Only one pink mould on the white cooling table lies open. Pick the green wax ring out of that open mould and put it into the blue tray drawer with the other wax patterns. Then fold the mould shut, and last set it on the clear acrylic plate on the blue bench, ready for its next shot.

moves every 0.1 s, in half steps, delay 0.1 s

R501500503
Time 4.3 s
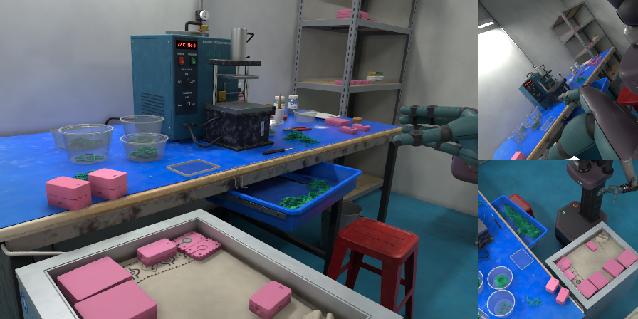C516 R558526381413512547545481587096t515488623i521606624m504606625r487607622l472604602e605451371

Rm500498500
Ri498500500m500481499r500489501l500498501
R502498501i496500500m500456485r500458494l502476507
Ri495500500m502444462r502436467l506446496
Rm502457456r503448447l507438468
Ri498500500m502481467r502476454l504461454
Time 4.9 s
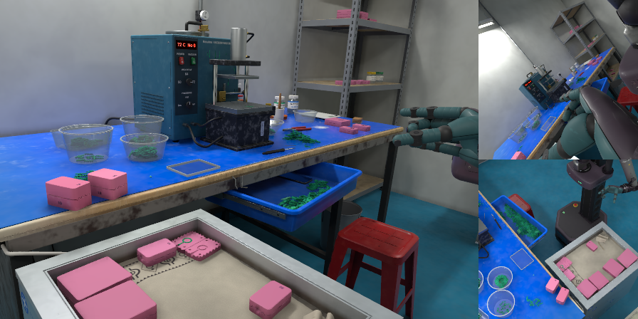C516 R558526381413512547545481587081t515488623i518606624m504563611r488565615l474579609e605451371

Rr501496475l502487462
Rm500499494r500500493l500501484
R501500503t500501500i499499500m500500496r500500496l501500495
R497504508494502501500t500511501i499489501l501500497
R494508516486506503500t500512501r500500499
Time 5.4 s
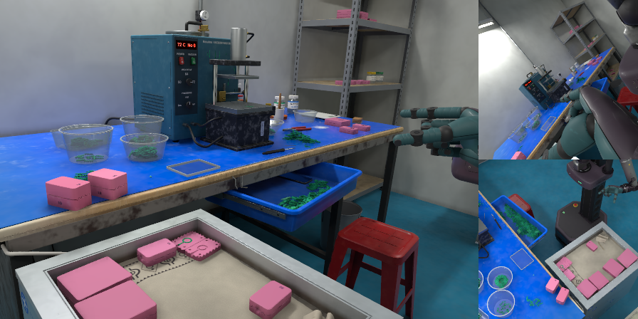C516 R558526381413512547545481587071t515488623i515605624m506544576r490540567l478539562e605451371

R488518528473512508500t500515501i500485501l500500499
R480526540459518511500t500513500i500487500
R476534549448524513500t500513500i500487500
R476538554440528517500t500513500i500488500
R479540553438532521500t500512500i500488500
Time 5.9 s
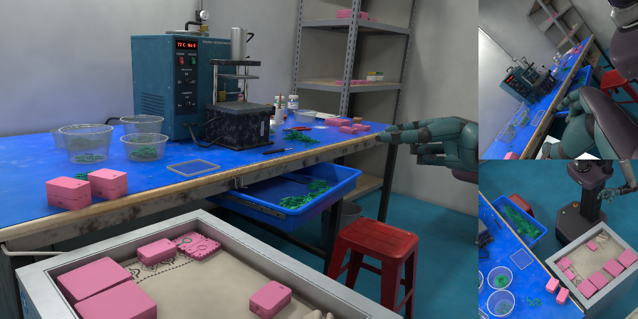C516 R555531387417518553554505584038t515510624i515582625m506544575r490540566l479539560e602449376

R481540550437536522500t500510500i500488500
R483538544438538524500t500509500i500488500
R484536538440540525500t500509500i500495500
R486536532443542527500t500508500i500495500
R488534525445546528500t500503499i500494499m500500499
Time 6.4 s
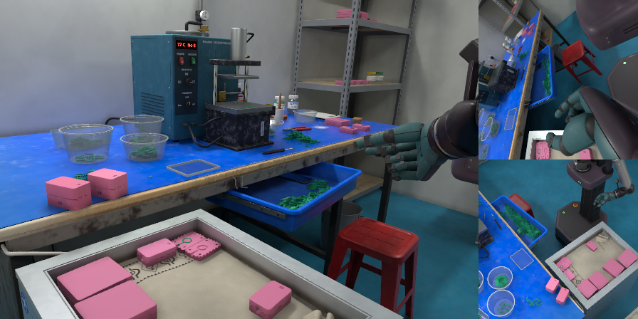C516 R551539397428530563568546557016t515525624i515568625m506544575r490540566l479539560e599443387

R487532520448548527500t501514496i503481495m500500497r500501498l500501498
R486530517448548527500t500506499i501494499m500500499r500500499l500500499
R484530513449548529500t501516495i502487495m500500498r500500498l501500498
R483530510451550530500t500497501i499504501m500500502r500500501l501500501
R481528507454552529500t499493502i498509502
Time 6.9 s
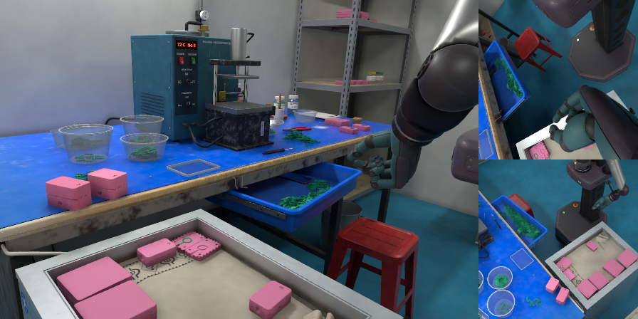C516 R549547401443541571568573512000t516539621i517553622m506544572r490540565l479539558e598440396

R478528504454554529500
R473526501454554529500i499507502e498492528
R471524500455554530500
R467524499458554530500
R464522500458556530500
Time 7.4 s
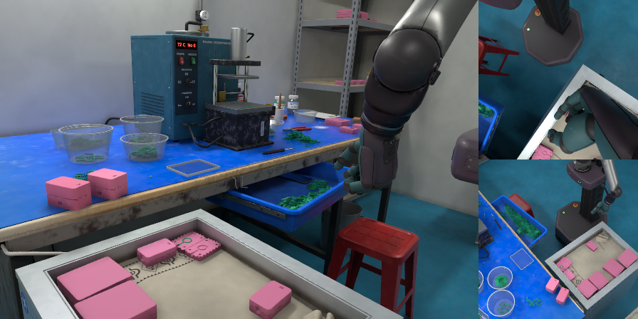C516 R544553401461554575547581465009t515530624i515564625m506544575r490540566l479539559e598437402

R458522501458556530500
R456522501458556530500
R453520502458556530500
R449520504458558530500
R445520506458558530500
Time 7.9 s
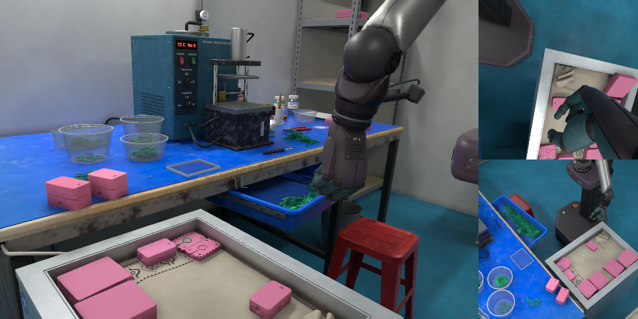C516 R537558401476567570513574434009t515529624i515564625m506544575r490540566l479539559e596437408

R440518510460558531500
R438518514461558529500
R437518518461556529500
R434518523460556531500
R432516526460556531500
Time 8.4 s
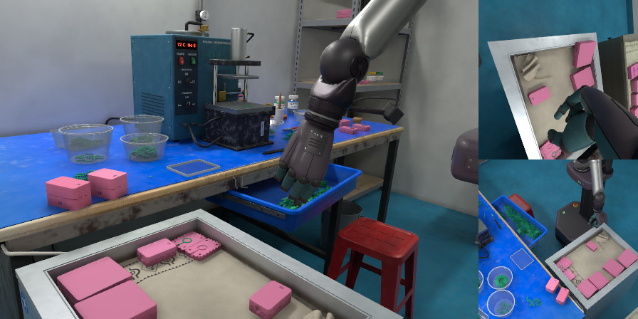C516 R524563403488583555465548419009t515529624i515564625m506544575r490540566l479539559e592438414

R429514534459556533500
R428514538459556533500
R428514546460556534500
R429514551460556534500
R429514558459554535500
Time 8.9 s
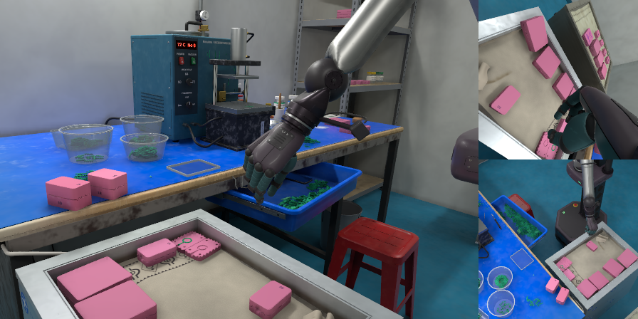C516 R509567409486593535428515432009t515529624i515564625m506544575r490540566l479539559e586442423

R429512566459554535500
R432512575460554538500
R436510580462552539500
R436514587461550536500
R433520595463548533500e474580610
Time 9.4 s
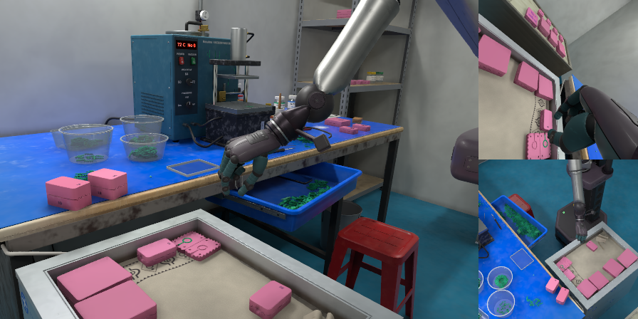C516 R494570422472595516409479464009t515529624i515564625m506544575r490540566l479539559e580451441

R430538597468540519500e473586597
R426558592474530502500
R424574581481518482500
R423586571486508467500
R427590562491500460500
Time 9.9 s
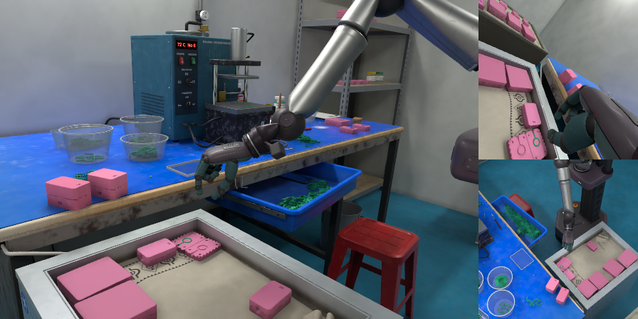C516 R479580440470595505405471492009t515529624i515564625m506544575r490540566l479539559e574467458

R430590554493494457500
R442578543495494461500
R453560534498494467500
R471536521500496478500
hold
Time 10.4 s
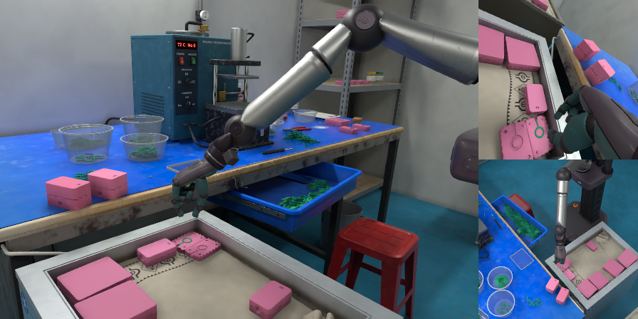C516 R467597450497600500401497490009t515529624i515564625m506544575r490540566l479539559e564486455

hold
R502500501
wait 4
R503496499
hold
hold
R504496501
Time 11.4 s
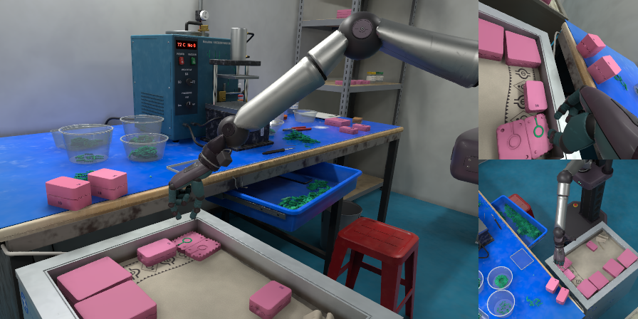C516 R466598450500600500401500489009t515529624i515564625m506544575r490540566l479539559e562490453

hold
hold
hold
R503510499
R503524499
R504544498
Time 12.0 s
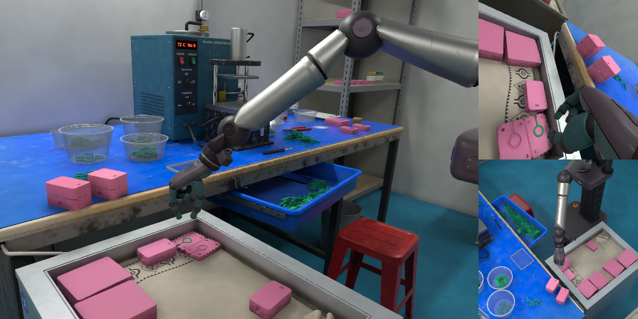C516 R467598451500600500401500489009t515529624i515564625m506544575r490540566l479539559e562490453

R505558496
R505562496
R504554498
R504542498
R504530501
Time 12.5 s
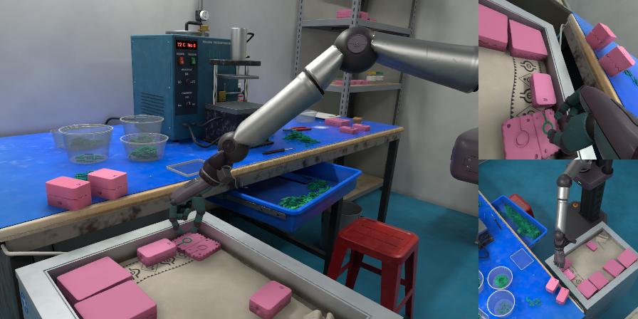C516 R467609450500600500401500489009t515529624i515564625m506544575r490540566l479539559e560499453

R504518501
hold
hold
R503502499
hold
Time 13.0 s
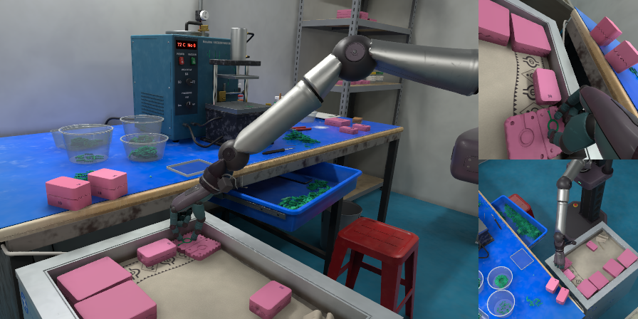C516 R467613450500600500401500489009t515529624i516563625m506544575r490540566l479539559e560502454

hold
Rt500505500i500497500
hold
Ri500497500
Rt500505500i500496500
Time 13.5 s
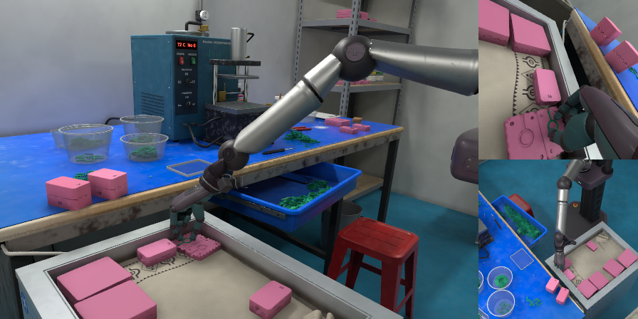C516 R467613450500600500401500489005t515532624i516562625m506544574r490540566l479539559e560502454

Rt500504500i500496500
Rt500504500i500495500
Rt500505500i501494500
Rt500500499i501493500
Rt500500499i501492499
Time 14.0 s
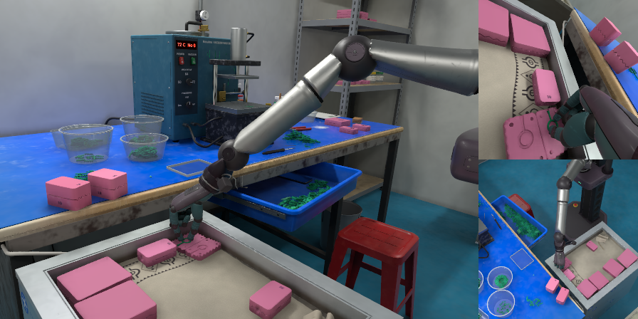C516 R467613450500600500401500489000t515536625i515559627m506544574r490540566l479539559e560502454

Rt501504499i501494498
Rt501509498i502491496m500500498r500500498l500500498
Ri501493497m500500497r500500497
Rm500500497l500500497
Rm500500497r500500497
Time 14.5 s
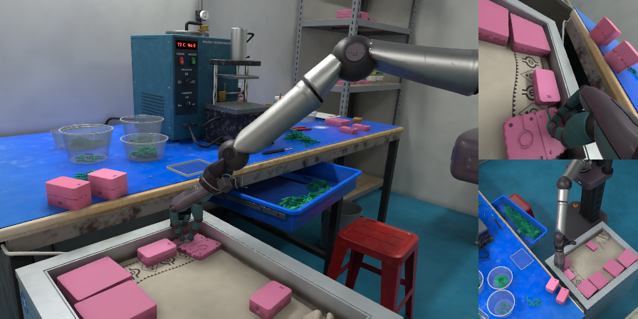C516 R467613450500600500401500489000t515536625i516557626m506544572r490540564l479540558e560502454

Rm500500497r500500497l500500498
Rm500500497l500500498
hold
Rm500500497r500501498l500501498
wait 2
R506502499
hold
R506500499
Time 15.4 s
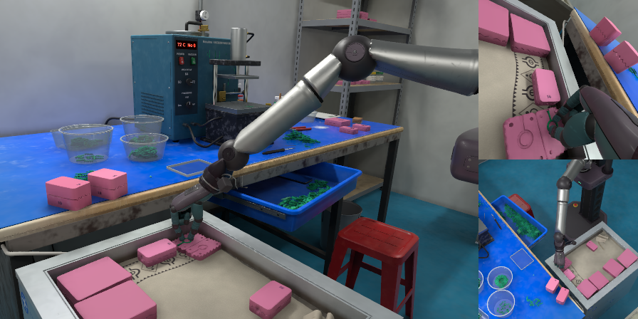C516 R467613450500600500401500489000t515536625i516557626m506544567r490541559l478541554e560502454

R506498499
R504496501
R504492501
R503482499t501507498i501493498
R503472499i501494498
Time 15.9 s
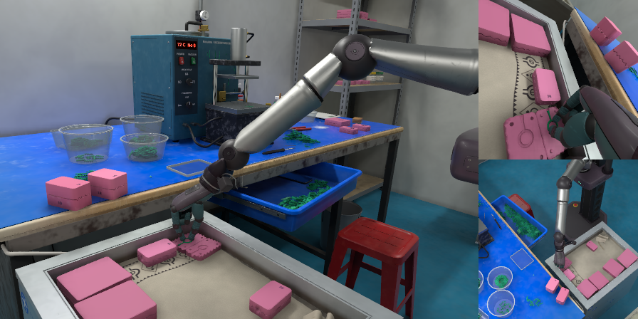C516 R467612450500600500401500489000t515536625i516557626m506544567r490541559l478541554e560502454

R502454501m500500501r500500501l501500501
R503444499
R502438501
R503444499
R503460499
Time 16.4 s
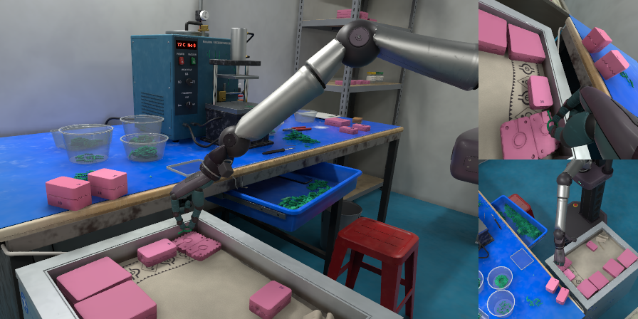C516 R467603450500600500401500489000t515536625i516557626m506544567r490541560l479541554e561494453

hold
hold
hold
hold
R511486512499504509500
R525474527501510520500
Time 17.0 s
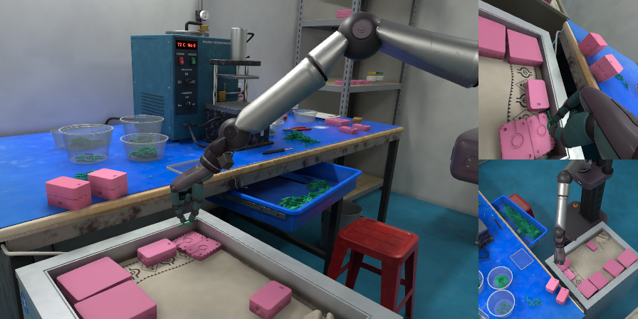C516 R467600450500600500401500489000t515536625i516557626m506544567r490541560l479541554e562490453

R546460550502518533500
R562452569504524541500
R579450587505530547500
R588452598506536548500
R594460607509538544500
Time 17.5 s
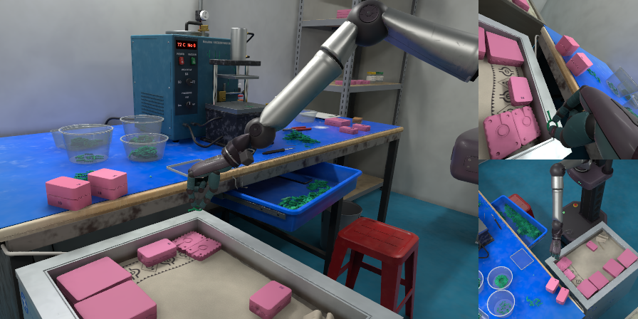C516 R475593460480598503402480501000t515536625i516557626m506544567r490541560l479541554e571482467

R596468611506538541500
R599476615506538533500i501493498
R600486616504538529500t501508498e567506569
R600494616503538521500i501492498e561510560
R600504616500538514500m500500499r500501499l500500499e558512554
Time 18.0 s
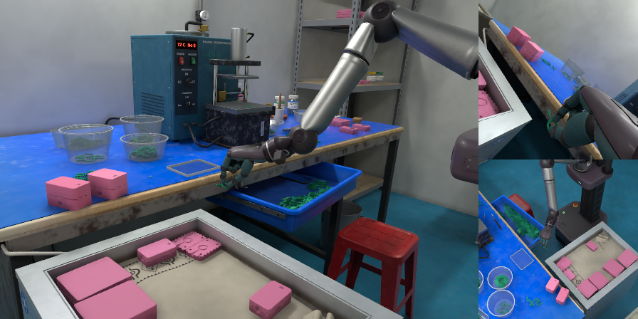C516 R493586483457589517415454524000t515536625i516557626m506544567r490541560l479541554e586479485

R599512615498538506500e554508546
R599520615497538501500t500507498i501493498
R597526614495536497500t501506498i501494498
R594534611493534496500m500500501r500499501l500500501
R582554601490530491500
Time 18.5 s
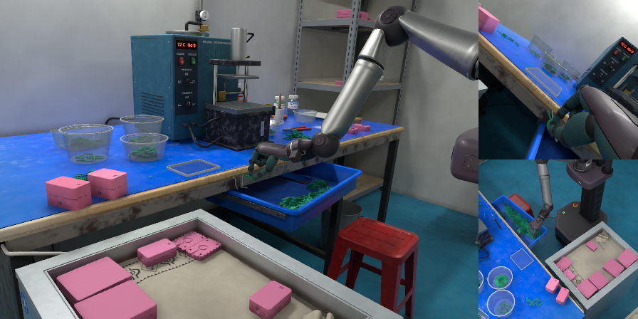C516 R513589507458587527426450545000t515536625i516557626m506544567r490542559l479541554e597481494

R568576589487526487500
R545598569485518483500
R529612551486510481500
R514612533487504484500e489576512
R507602522488500485500e487576508
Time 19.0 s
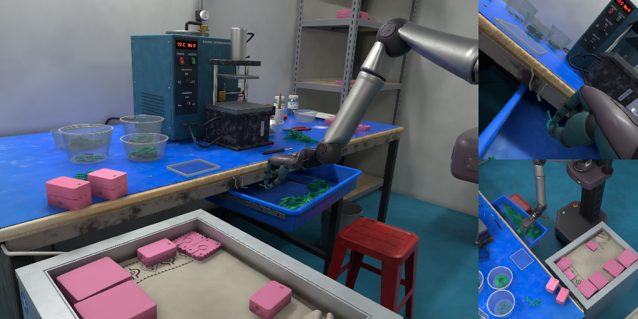C516 R526605524470592525431461561000t515536625i516557626m506544568r490541560l478541555e601489499

R504582512492500490500e491566506
R503558507
R502534501
hold
R501504498
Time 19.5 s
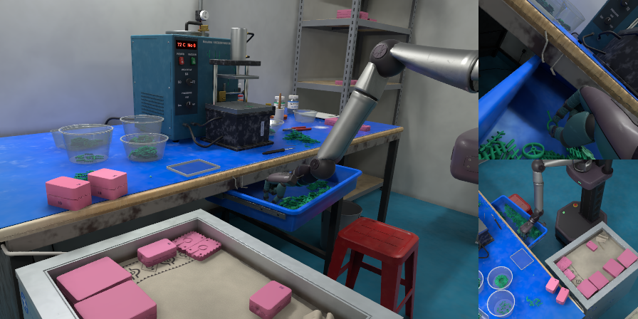C516 R527621527477595520429469563000t515536625i516557626m506544568r490541560l478541555e599501500

hold
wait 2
R501496498
R501492498t500499500i500502500m500500502r500500502l501499501
R500486500t500485500i499515500r499500503l500500502
R502480501t500476500i499524500m500501504r499500504l500500502
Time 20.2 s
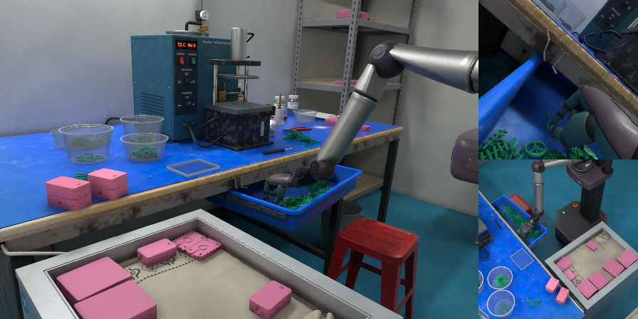C516 R527621526477595521429469563000t515536625i516557626m506544569r490541561l479540555e599502500

R503468499t500477499i499523499m500500502l500500502
R502452497501500503500t500486499m500500502r500500502l500500502
R502426489506500506500m500499503r500500502
R501400481511500512500l500500501
R496382466515500517500r500499501
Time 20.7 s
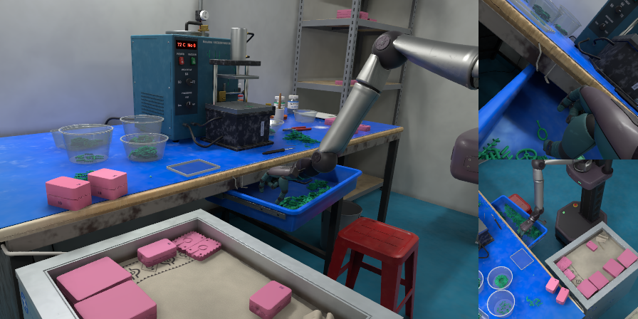C516 R527612526475594522429467562037t515511624i515582625m506544573r490541565l478540558e600495500

R489378449517500521500
R471392425515500520500l501499501e491440474
R455416402513498516500e469458464
R441440383511498512500e450480459
R434460376509498508500
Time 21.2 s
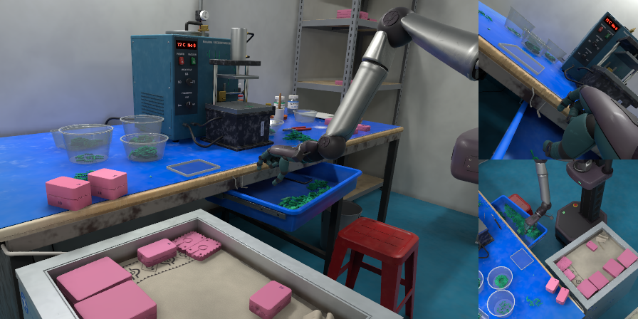C516 R521591513464588531434452558037t515511624i515582625m506544574r490540566l479539559e599481495

R430472371507498507500
R429480370507498507500
R428486367506496506500
R429492365506496506500e427530441
R429496365e429536437
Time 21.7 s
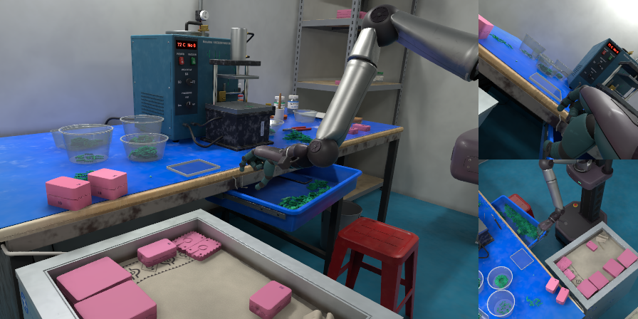C516 R508586490459584535436446554037t515511624i515582625m506544574r490540566l479539559e585482485

R431502367502498504500
R432508365501498503500
R434512366501498503500
R436524370501498503500
R441540380
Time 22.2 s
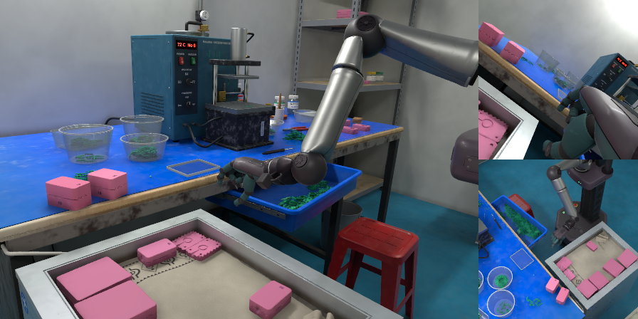C516 R491587460456583536436444552037t515511624i515582625m506544574r490540566l479539559e571489471

R450560399502498501500e452580429
R462572421
R475570444
R484558463
R492536480
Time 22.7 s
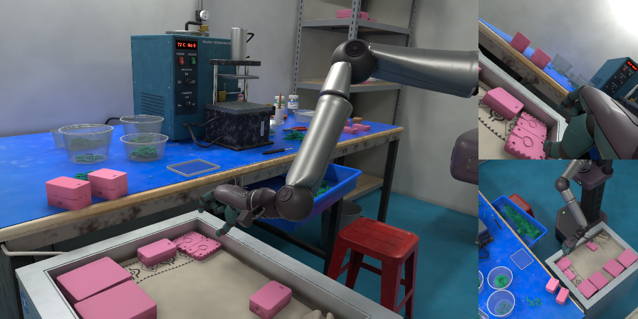C516 R482598444456582536436443551037t515511624i515582625m506544574r490540566l479539559e561504457

hold
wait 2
R503498499
hold
R503506499
R502520501
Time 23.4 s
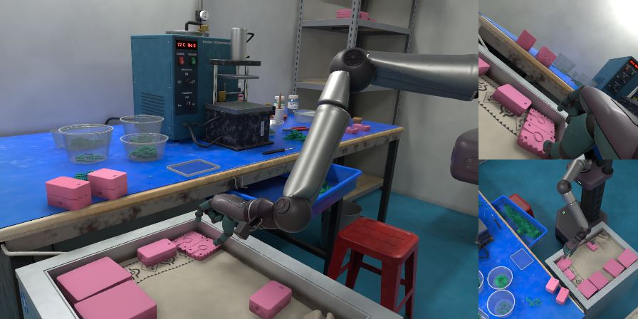C516 R481603441456582536436443551037t515511624i515582625m506544574r490540566l479539559e560509454

R501534503
R499538502
R498534503
R499524502
R497514505
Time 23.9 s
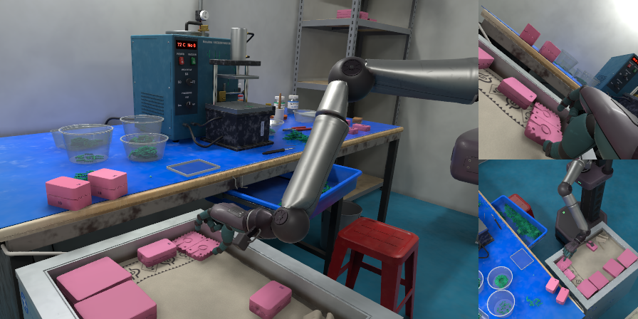C516 R481610442456582536436443551037t515511624i515582625m506544574r490540566l479539559e559513452

R493508507
R492502509
R492498509
R496492507t500501500
R497486505
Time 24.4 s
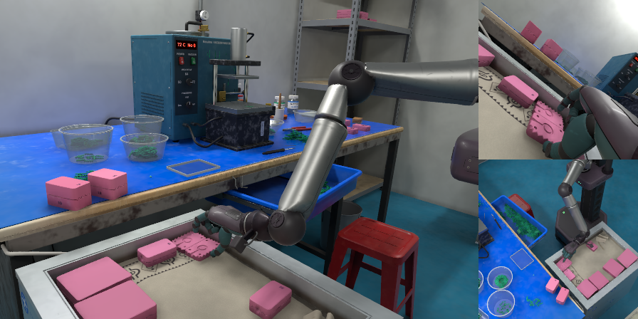C516 R479611443456582536436443551039t515509624i515582625m506544574r490540566l479539559e559515452

R498478503t499503500
R499472504t499505500
R498466506t499505501
R494462508t499506501
R489458512t498507500
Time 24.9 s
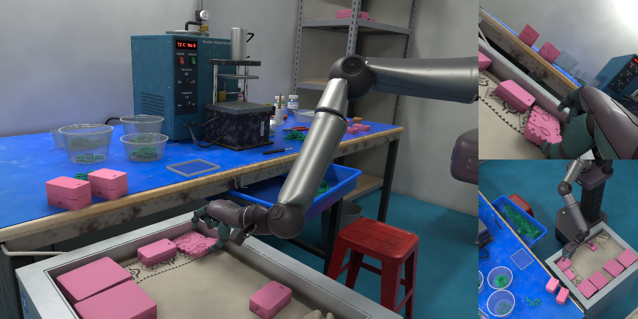C516 R479607443456582536435443551040t516508624i515582625m506544574r490540566l479539559e559512453

R484458516t498508500
R481460521t498508500
R475462526
R471470529t497507500e505490513
R466474533
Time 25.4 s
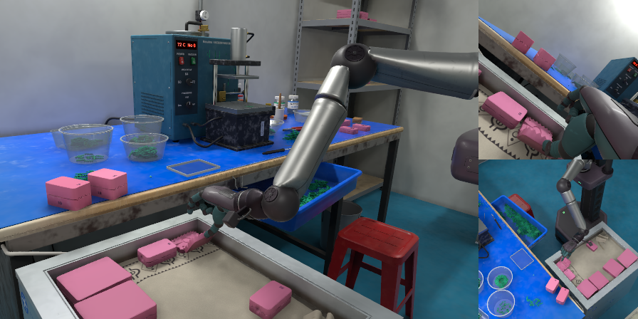C516 R475599445456582535435443551037t516511625i515582625m506544574r490540566l479539559e560506454

R466484533
R466492533
R467494531t498498499
R469496528t500496499
R470500526498498499500t501495500
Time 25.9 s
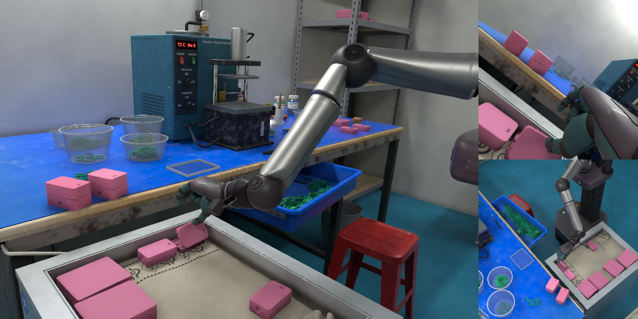C516 R468597452456582536436443551031t513517624i515582625m506544574r490540566l479539559e561506456

R474508524497498498500t502495500
R480520523493500493500
R488534518492500490500
R494542513491500489500
R499544509491500489500
